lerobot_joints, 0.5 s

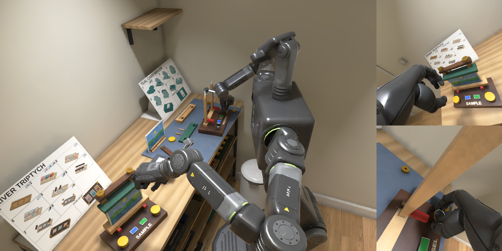R joints 90 106 -122 119 46 -88 136, 169 -584 904, -1 1 -100, -38 -93 -1, 28, tips 15 26 124, 23 68 125, 7 70 125, -10 42 56, -22 42 51. L joints 108 78 -93 124 69 -58 41, 455 290 1177, 26 -5 -96, -94 20 -26, 24, tips 15 -27 124, 24 -66 125, 6 -66 125, -10 -41 66, -22 -40 59. Torso joints 375. Base. Camera 228 873 1860, 10 -80 -59, -99 -8 -7
{"right_j1.pos": 89.8, "right_j2.pos": 105.9, "right_j3.pos": -121.5, "right_j4.pos": 118.8, "right_j5.pos": 46.4, "right_j6.pos": -88.1, "right_j7.pos": 136.0, "right_grip.pos": 30, "right_thumb_x.pos": 15.0, "right_thumb_y.pos": 25.7, "right_thumb_z.pos": 124.2, "right_index_x.pos": 23.4, "right_index_y.pos": 67.9, "right_index_z.pos": 125.2, "right_middle_x.pos": 6.5, "right_middle_y.pos": 70.3, "right_middle_z.pos": 125.4, "right_ring_x.pos": -10.0, "right_ring_y.pos": 42.2, "right_ring_z.pos": 56.3, "right_little_x.pos": -21.7, "right_little_y.pos": 41.6, "right_little_z.pos": 51.4, "left_j1.pos": 108.0, "left_j2.pos": 78.2, "left_j3.pos": -92.9, "left_j4.pos": 124.2, "left_j5.pos": 69.0, "left_j6.pos": -57.8, "left_j7.pos": 41.4, "left_grip.pos": 25, "left_thumb_x.pos": 14.7, "left_thumb_y.pos": -27.1, "left_thumb_z.pos": 123.9, "left_index_x.pos": 24.1, "left_index_y.pos": -66.3, "left_index_z.pos": 125.1, "left_middle_x.pos": 6.2, "left_middle_y.pos": -66.5, "left_middle_z.pos": 125.3, "left_ring_x.pos": -9.7, "left_ring_y.pos": -40.6, "left_ring_z.pos": 66.4, "left_little_x.pos": -21.5, "left_little_y.pos": -39.6, "left_little_z.pos": 59.2, "t1.pos": 374.6, "forward.pos": 0.0, "left.pos": 0.0, "turn_left.pos": 0.0}

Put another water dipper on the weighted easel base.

{"right_j1.pos": 89.8, "right_j2.pos": 105.9, "right_j3.pos": -121.6, "right_j4.pos": 118.8, "right_j5.pos": 46.3, "right_j6.pos": -88.0, "right_j7.pos": 136.0, "right_grip.pos": 36, "right_thumb_x.pos": 14.6, "right_thumb_y.pos": 22.5, "right_thumb_z.pos": 124.4, "right_index_x.pos": 23.6, "right_index_y.pos": 71.2, "right_index_z.pos": 125.2, "right_middle_x.pos": 6.6, "right_middle_y.pos": 74.0, "right_middle_z.pos": 125.5, "right_ring_x.pos": -10.2, "right_ring_y.pos": 42.5, "right_ring_z.pos": 56.0, "right_little_x.pos": -21.1, "right_little_y.pos": 40.8, "right_little_z.pos": 52.2, "left_j1.pos": 108.0, "left_j2.pos": 78.2, "left_j3.pos": -92.9, "left_j4.pos": 124.2, "left_j5.pos": 68.9, "left_j6.pos": -57.8, "left_j7.pos": 41.4, "left_grip.pos": 25, "left_thumb_x.pos": 14.7, "left_thumb_y.pos": -27.2, "left_thumb_z.pos": 123.9, "left_index_x.pos": 24.0, "left_index_y.pos": -65.7, "left_index_z.pos": 125.0, "left_middle_x.pos": 6.2, "left_middle_y.pos": -65.9, "left_middle_z.pos": 125.2, "left_ring_x.pos": -9.7, "left_ring_y.pos": -40.6, "left_ring_z.pos": 66.5, "left_little_x.pos": -21.4, "left_little_y.pos": -39.6, "left_little_z.pos": 59.2, "t1.pos": 374.5, "forward.pos": 0.0, "left.pos": 0.1, "turn_left.pos": 0.0}
